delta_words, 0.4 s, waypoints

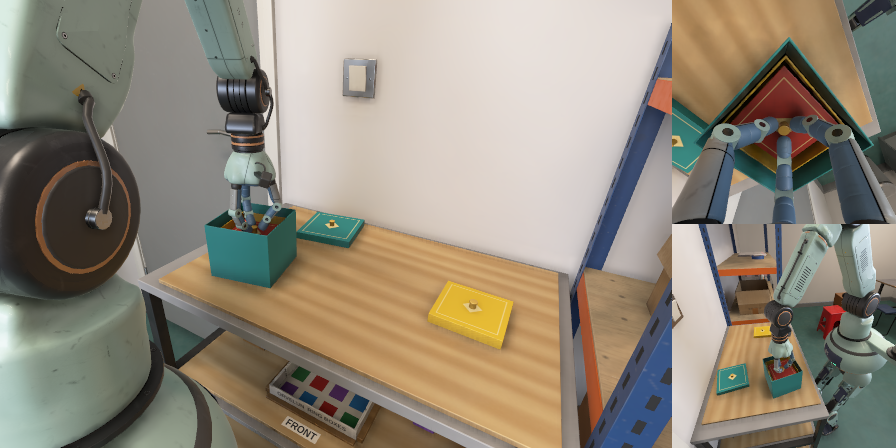R -157 309 648, 1 100 -3, -100 1 1, 17, tips 0 -16 146, 14 8 146, -14 8 146. Base. Camera 417, 1 43 90, 100 -3 0

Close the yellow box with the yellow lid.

R up 50 open 6t500498500i503502500m498502500
